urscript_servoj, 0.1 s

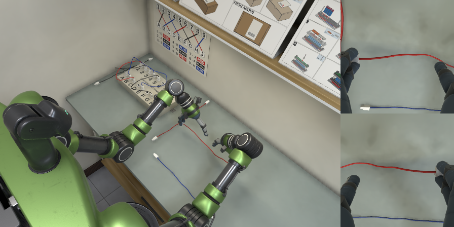R joints -6 34 84 47 -98 115, 663 -60 84, 7 14 -99, -7 -99 -15, 122, tips 0 -71 146, 12 69 147, -12 69 147. L joints 2 33 86 49 -100 113, 671 144 84, 9 -14 -99, 17 -97 16, 121, tips 0 70 145, 12 -68 146, -12 -69 147. Torso joints 519. Base. Camera 5 -455 1218, 43 49 -76, 75 -66 0
servoj([-0.1070, 0.5881, 1.4688, 0.8237, -1.7164, 2.0057]) # right
rq_move(8) # right
set_thumb([0.000, -0.071, 0.146]) # right
set_index([0.012, 0.069, 0.147]) # right
set_middle([-0.012, 0.069, 0.147]) # right
servoj([0.0423, 0.5712, 1.4935, 0.8513, -1.7474, 1.9787]) # left
rq_move(9) # left
set_thumb([0.000, 0.070, 0.145]) # left
set_index([0.012, -0.068, 0.146]) # left
set_middle([-0.012, -0.069, 0.147]) # left
set_torso([0.519])
set_base([0.000, 0.000, 0.0000])

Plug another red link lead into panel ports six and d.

servoj([-0.1230, 0.5017, 1.6765, 0.7191, -1.5704, 2.2014]) # right
set_thumb([0.000, -0.070, 0.146]) # right
set_middle([-0.012, 0.070, 0.147]) # right
servoj([0.0418, 0.4824, 1.7024, 0.7943, -1.6154, 2.1437]) # left
set_index([0.012, -0.069, 0.146]) # left
set_base([0.000, 0.000, -0.0001])
